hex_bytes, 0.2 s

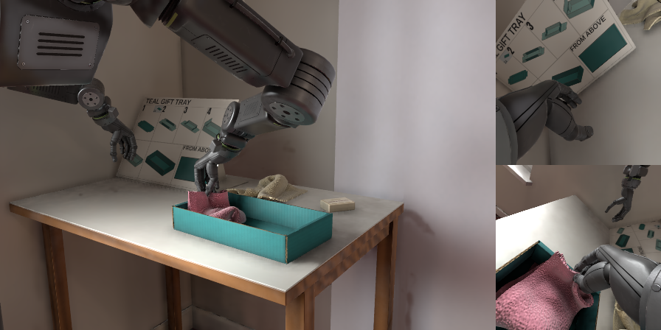R -97 275 1010, 0 100 -1, -78 1 63, 0, tips 13 42 100, 18 49 106, 3 48 105, -11 42 102, -23 43 92. L -360 230 1251, -5 100 -7, -53 -9 -84, 44, tips 13 -11 104, 17 -68 105, 3 -68 105, -11 -68 103, -24 -69 91. Base. Camera 1082, 0 20 98, 100 1 0

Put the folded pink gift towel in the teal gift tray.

7FD7F97E2800800800FFF800800800800800800800800800800800800800800800800800800800800800721800800800800800800800800800800800800800800800800800800
